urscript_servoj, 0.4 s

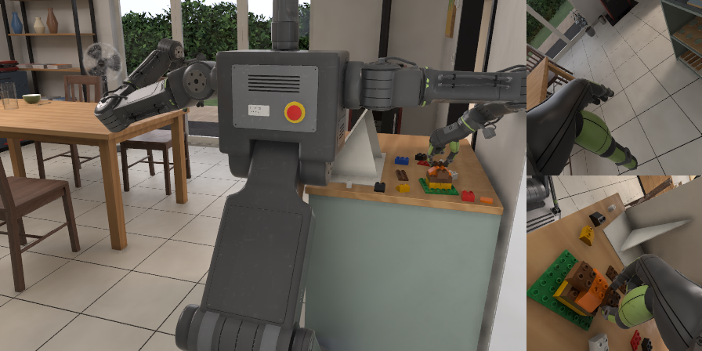R joints 92 82 -107 92 133 -62 -114, 419 -393 883, 34 6 -94, -16 99 0, 15, tips 15 26 125, 16 66 125, 7 45 63, -10 43 56, -22 42 51. L joints -3 69 34 118 72 -90 16, 388 444 1028, 0 0 -100, -100 0 0, 96, tips 15 12 123, 21 -106 124, 4 -106 125, -13 -107 122, -28 -104 102. Torso joints 398. Base. Camera -982 -286 1265, 90 31 -31, 32 -95 0
servoj([1.5997, 1.4365, -1.8762, 1.5976, 2.3203, -1.0832, -1.9839]) # right
rq_move(216) # right
set_thumb([0.015, 0.026, 0.125]) # right
set_index([0.016, 0.066, 0.125]) # right
set_middle([0.007, 0.045, 0.063]) # right
set_ring([-0.010, 0.043, 0.056]) # right
set_little([-0.022, 0.042, 0.051]) # right
servoj([-0.0550, 1.2093, 0.5898, 2.0638, 1.2635, -1.5775, 0.2734]) # left
rq_move(0) # left
set_thumb([0.015, 0.012, 0.123]) # left
set_index([0.021, -0.106, 0.124]) # left
set_middle([0.004, -0.106, 0.125]) # left
set_ring([-0.013, -0.107, 0.122]) # left
set_little([-0.028, -0.104, 0.102]) # left
set_torso([0.398])
set_base([0.000, 0.000, 0.0000])

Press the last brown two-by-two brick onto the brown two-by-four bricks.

servoj([1.5985, 1.4562, -1.8747, 1.6301, 2.3029, -1.0434, -1.9338]) # right
rq_move(255) # right
set_thumb([0.018, 0.049, 0.118]) # right
set_index([0.018, 0.045, 0.118]) # right
set_middle([0.007, 0.044, 0.064]) # right
set_little([-0.021, 0.041, 0.052]) # right
set_base([0.000, 0.000, 0.0001])
